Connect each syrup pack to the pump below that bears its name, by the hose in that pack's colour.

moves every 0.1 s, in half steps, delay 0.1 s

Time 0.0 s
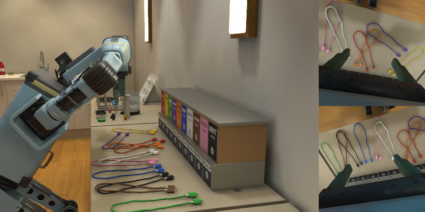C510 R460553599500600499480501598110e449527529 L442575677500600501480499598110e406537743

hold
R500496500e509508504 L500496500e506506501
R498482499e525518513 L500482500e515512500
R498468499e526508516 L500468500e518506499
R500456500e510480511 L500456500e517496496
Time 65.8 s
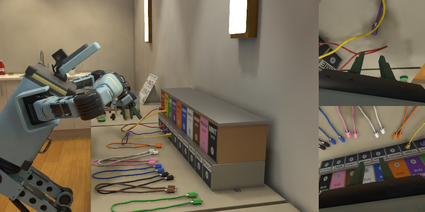C510 R478587631556582512479500598038e434555549 L452613742509592537403500524038e400553783

hold
L502518501503500499492
L504538502507502499500
L506554501512502498500
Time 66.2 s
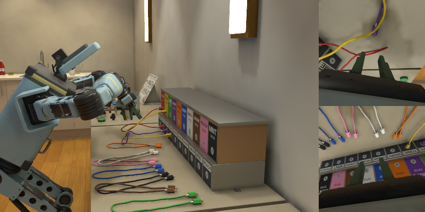C510 R478587630556582512479500598038e434555549 L452617742510591539403500524030e401555782

L509564499514502497500e525522478
L506570501514502497500
L504566502512502497500
L502558501
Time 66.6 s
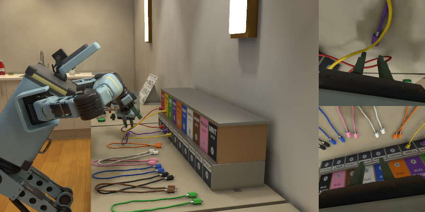C510 R478587630556582512479500598038e434555549 L453631742512587548403499526030e406561777

L501546498
L497526486
L494508473
L492502468e515496480
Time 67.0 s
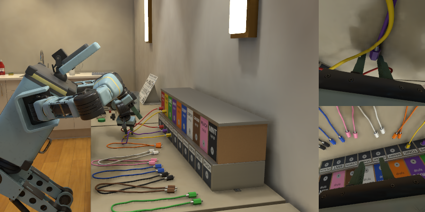C510 R478587631556582512479500598038e434555549 L453638740512586549403499526030e408565776

L493502471
L495500482
hold
hold
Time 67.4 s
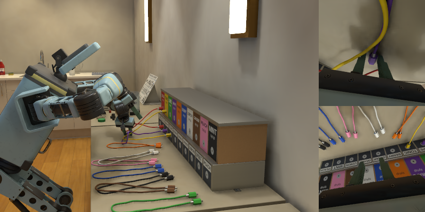C510 R478587630556582512479500598038e434555549 L452638735512586549403499526030e411564773

L500500500500500500470
hold
hold
hold
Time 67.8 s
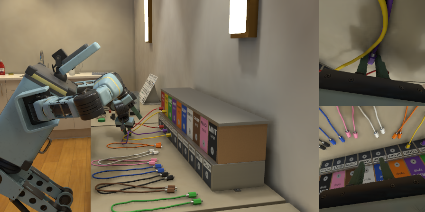C510 R478587630556582512479500598038e434555549 L452638735512586549403499526019e411564773

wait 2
L475500498
L447500492
L422498484
L411490475e495496507
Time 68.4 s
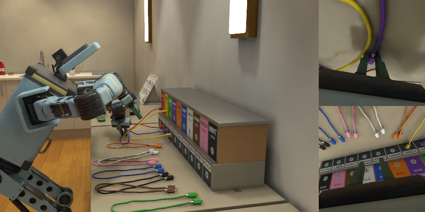C510 R478587631556582512479500598038e434555549 L444638734513586549403500526019e409565774

L422470464e505484493
Re498496499 L444448458500502500500e510474482
Re498492499 L481426468500508500500e505444483
L513414484499516502500e493422491
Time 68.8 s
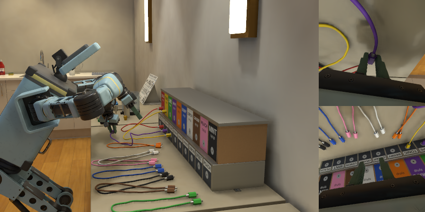C510 R478587630556582512479500598038e434555549 L429627726515586548404500529019e410558773

L529424493497526503500e482436507
L535438500495532502500e474460519
L538446503496536500500e472466520
L539450506497536501500
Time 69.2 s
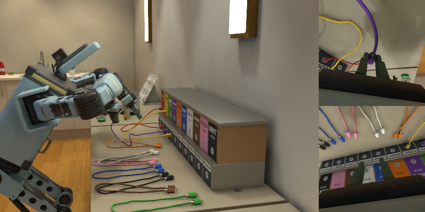C510 R478587630556582512479500598038e434555549 L435614726522588543411499546019e406549775

L541450505497536503500
L543454506495536502500
L543454506495536502500
L543452506497534503500
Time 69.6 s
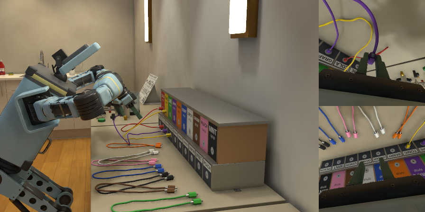C510 R478587630556582512479500598038e434555549 L445604727531590532427500569019e400544779

L543452506499526502500
L539458506499516502500
L523476503499508502500
L508492501
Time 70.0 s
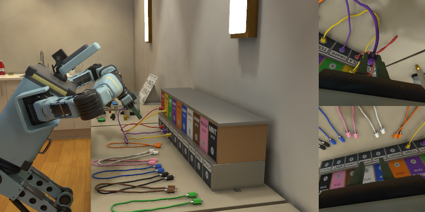C510 R478587630556582512479500598038e434555549 L454594728534591525440500580019e397542781

hold
hold
hold
hold
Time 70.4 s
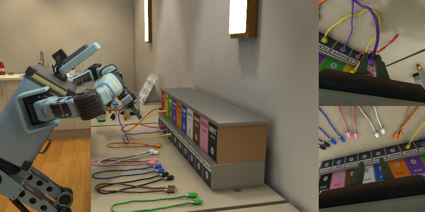C510 R478587630556582512479500598038e434555549 L454594728534591526440500580019e397542781

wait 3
B500498500
B500493500
B500488500
B500483500
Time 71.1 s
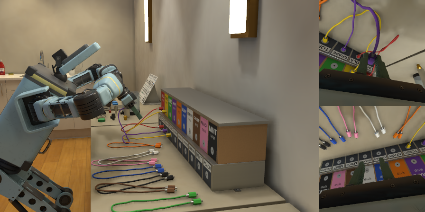C510 R478587628556582512479500598038e435555547 L454594725534591525440500580019e398542779

B500479500
B500476500
B500472500
B500469500
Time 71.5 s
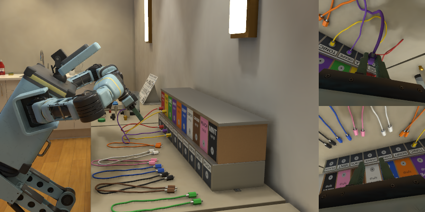C510 R480587619556582512479500598038e436555539 L456594717534591525440500580019e400542772

B499467500
B499465500
B500464500
B500463500
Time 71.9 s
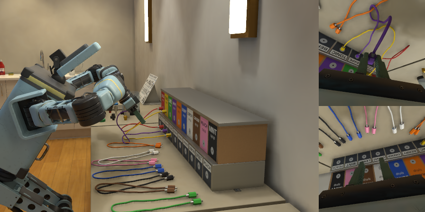C510 R483587603556582512479500598038e440555521 L459594700534591526440500580019e403542753

B500463500
B500464500
B500466500
B500468500
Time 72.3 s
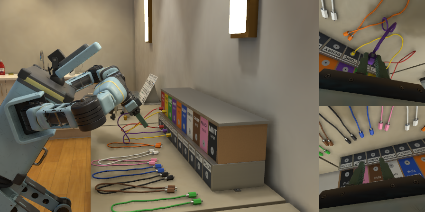C510 R487587587556582512479500598038e443555506 L463594684534591526440500580019e407542738

B499470500
B499473500
B500477499
B500481499
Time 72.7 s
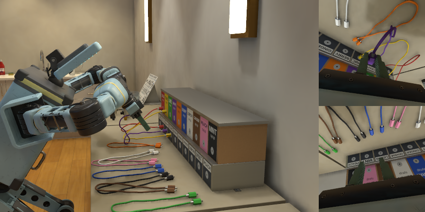C510 R489587576556582512479500598038e445555496 L465594673534591526440500580019e408542728

B500486500
B500490501
hold
hold
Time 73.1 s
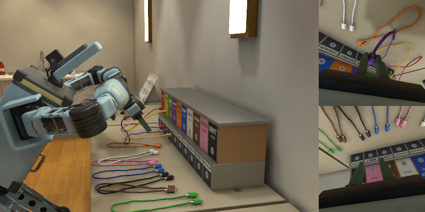C510 R490587570556582512479500598038e446555489 L466594668534591526440500580019e410542722

hold
hold
hold
hold
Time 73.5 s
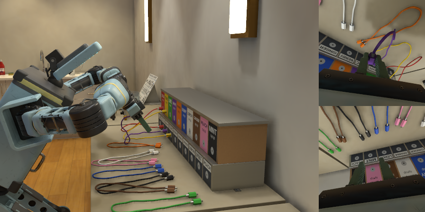C510 R490587571556582512479500598038e446555490 L466594668534591526440500580019e410542722

hold
hold
L522500516
L545502532500504500500
L566504548500512500500
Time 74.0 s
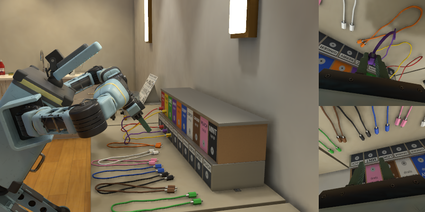C510 R490587571556582512479500598038e446555490 L468594669534591526440500580019e410543722

L578504557501522498500
L582504562501528498500e493514512
L585506561501530498500
L586508559501532498500
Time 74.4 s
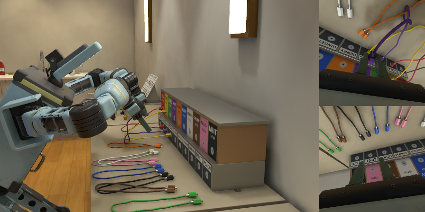C510 R490587571556582512479500598038e446555490 L486595683538591519455499589019e409548725

L585514556501532498500
L585522550501530498500
L585532541501524498500e533524475
L571538528501514498500
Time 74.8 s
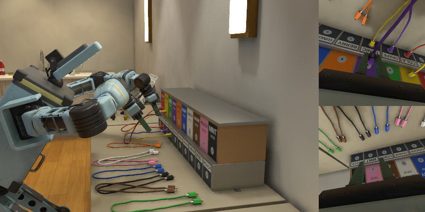C510 R490587571556582512479500598038e446555490 L505599694541591511476499597019e414554722

L553534514
L529520504
L511506500
hold
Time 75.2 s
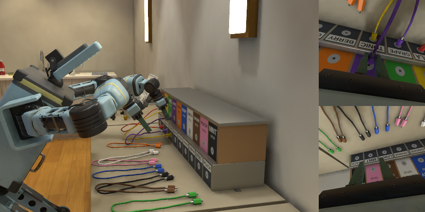C510 R490587571556582512479500598038e446555490 L515604697542590509480499598019e418557718

hold
L504498500
L511498500
L513500501
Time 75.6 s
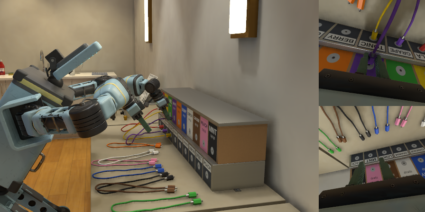C510 R490587571556582512479500598038e446555490 L515604697542590509480499598019e419557717

L514500502
L518500503498500499500
L522500505
L527500507
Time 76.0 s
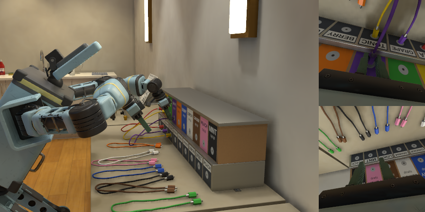C510 R490587571556582512479500598038e446555490 L518604698541591508481500598019e422558714

L534502508
L534502508
hold
hold
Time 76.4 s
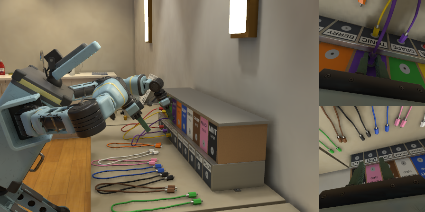C510 R489586571556582512479500598038e446555490 L519604698540591508480500598019e423558711

hold
L527502507
L531502509
hold
L529502508
L514502504
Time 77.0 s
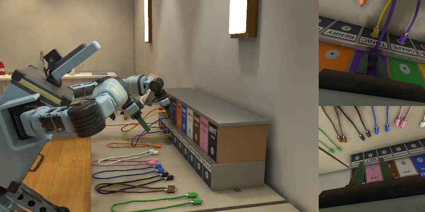C510 R489586571556582512479500598038e446555490 L519604698539592508480500598019e424558711

L497502501
L494502499
hold
L496500498
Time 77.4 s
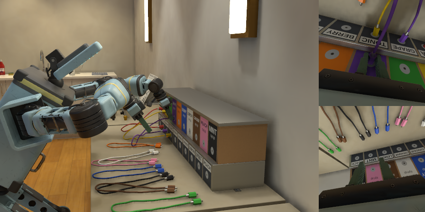C510 R490587571556582512479500598038e446555489 L519604698543590508480500598019e422558715

hold
L496500498500500500519
hold
hold
hold
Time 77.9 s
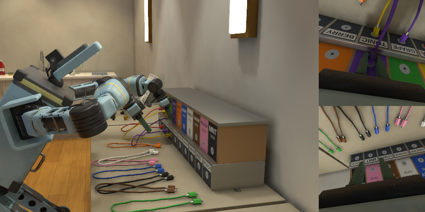C510 R490587571556582512479500598038e446555490 L519604698543590508480500598020e421558715

hold
hold
hold
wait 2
R513512484 L484478497
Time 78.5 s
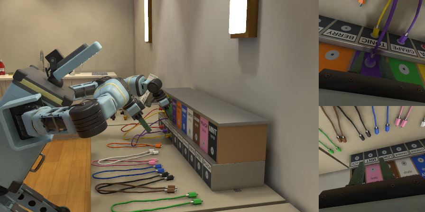C510 R490587571556582512479500598038e446555490 L519604698543590509480500598038e421558715

R530524465499500502500 L467454495e479466519
R544534449 L445440491501500503500
R552540440499502502500 L423442493500500504500
R557544438500502504500 L408452497498500506500
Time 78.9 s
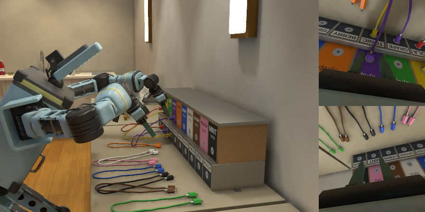C510 R497593563555583512479500598038e442561483 L509595696542590509480499598038e413551722

R557544438e476516474 L397468501498500510500
R556544435499502502500 L394480502497500512500
R556544435499502502500 L393486502497500512500
R557544438499502502500 L390492503497500512500e435496540
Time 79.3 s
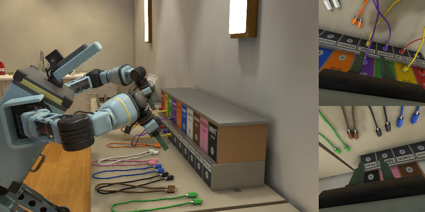C510 R510603548553584511480500598038e438565479 L487588697536593507480500598038e399549732

R557542438499502502500 L393492502497500512500e435494535
R556544437498502504500 L392490503497500512500e436500531
R555546439 L394490502497500512500e435502529
R551554442499502502500 L410494502498500510500e441506525
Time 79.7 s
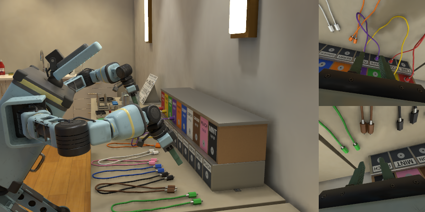C510 R521611536551585510481500598038e437567478 L466586697530595506480500598038e388548738

R546560448499502502500 L429496502
R529560467499502502500 L462498501
R513554484 L489498500
R507532494
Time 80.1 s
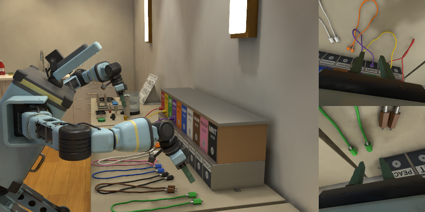C510 R530624526549586509482500598038e438571479 L451585697526596505480500598038e378550742

R503510499500500500500 L500500500
hold
hold
hold
hold
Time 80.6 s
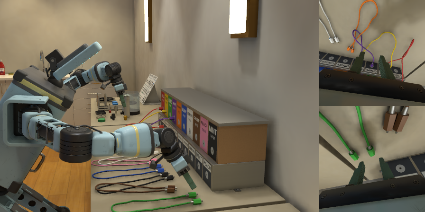C510 R531628525549587509483500598038e439572480 L451585697526597505480500598038e379549742

R499510502500498500500
R498524504499496502500
R499536502499496502500
R501540503499496502500
R500538500
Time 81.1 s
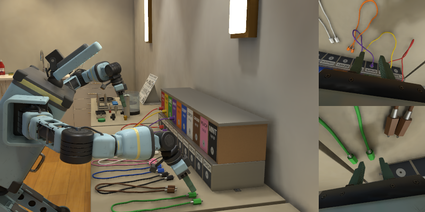C510 R531632525548587510480500598038e439574480 L451585697526597505480500598038e379549742

R500530500
R500516500
hold
hold
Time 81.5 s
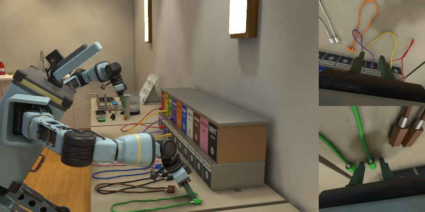C510 R531639526548587510479500598038e440576481 L451585697526597505480500598038e379549742

R500500500500500500462
hold
hold
hold
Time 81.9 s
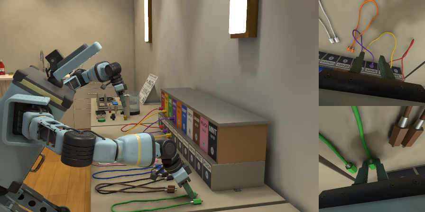C510 R531639526548587510479500598019e440576481 L451585697526597505480500598038e379549742

hold
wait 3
R501476498
R501448498e496476494
R502422496
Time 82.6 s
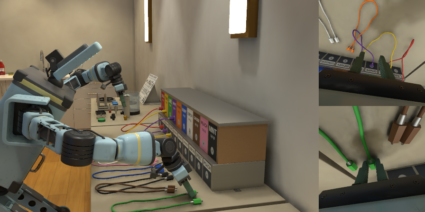C510 R531633525548587510479500598019e439574480 L451585697525597505480500598038e379550742

R502410496
R503404497501500498500
R503404497500498496500
R505402498502494486500
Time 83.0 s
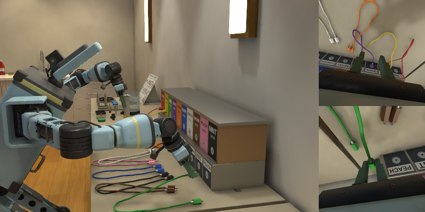C510 R532613525549586510479501598019e438568479 L451585697526597505480500598038e379550742

R504402500506490476500
R506404502508488471500
R506404507508488471500e476484481
R506406511510486472500e478484484
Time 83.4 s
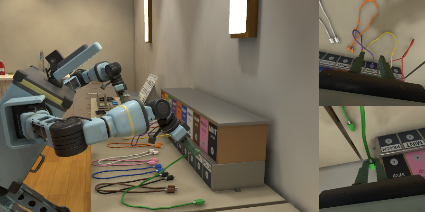C510 R533591525564574519471501596019e433565475 L451585697526597505480500598038e379549742

R507406514511486470500e481490488
R508408517511488470500e486492492
R510406517513488471500
R509404519513486471500
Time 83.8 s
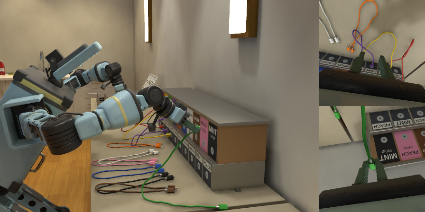C510 R534573528575559530463500593019e430563473 L451585697525597505480500598038e379550742

R508406521512488472500
R507420518510492482500
R507440514506496492500
R504468506502498496500
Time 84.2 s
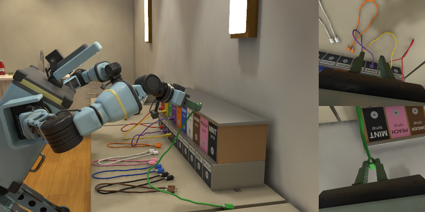C510 R537553533581543540456500590019e431561474 L451585697526597505480500598038e379549742

R501490503
hold
R500500500
hold
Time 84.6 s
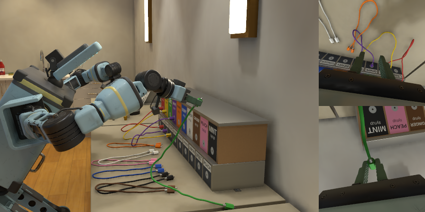C510 R537552533581542541455500589019e432560474 L451585697526597505480500598038e379549742

hold
hold
R501478513
R500452530499500502500
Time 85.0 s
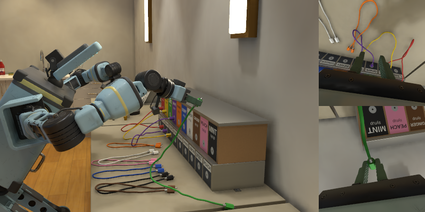C510 R537552533581542541455500589019e432560474 L451585697526597505480500598038e379549742

R499434548498500504500e531462533
R497426562498500504500
R492432575498500504500
R487446586498502506500
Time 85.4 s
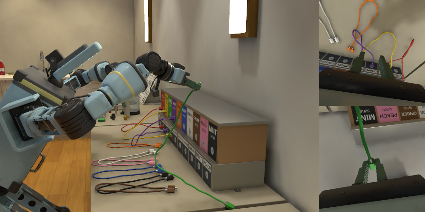C510 R536536547580545540455500589019e440551484 L451585697525597505480500598038e379550742

R484462593
R480476598497500503500
R476486601498498504500
R477492599498498504500e525466554
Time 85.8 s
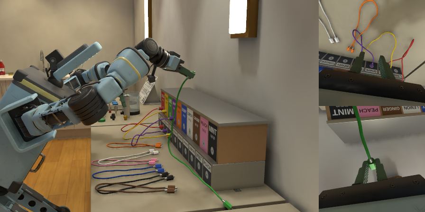C510 R532529568579548539455500590019e448544496 L451585697525597505480500598038e379550742

R481496585498500504500
R483494565
R491498535499500502500
hold
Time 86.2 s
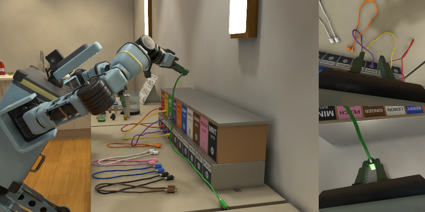C510 R529529582578550538456500590019e451539504 L451585698526597505480500598038e379549742

hold
hold
hold
hold
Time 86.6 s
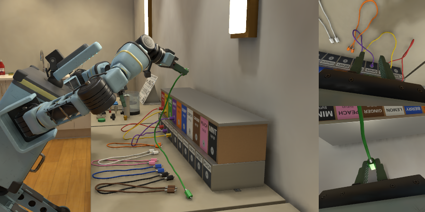C510 R529529582578550538455500590019e451539504 L451585697526597505480500598038e379550742

hold
hold
hold
hold
